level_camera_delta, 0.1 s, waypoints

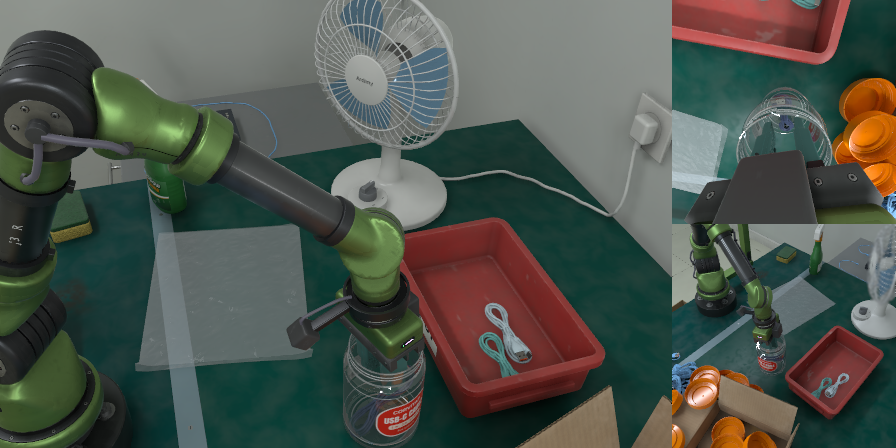R 55 643 501, 9 99 7, 59 0 -81, 29. Camera 1490, 0 64 77, 100 0 0

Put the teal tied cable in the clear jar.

R503461502501500499500
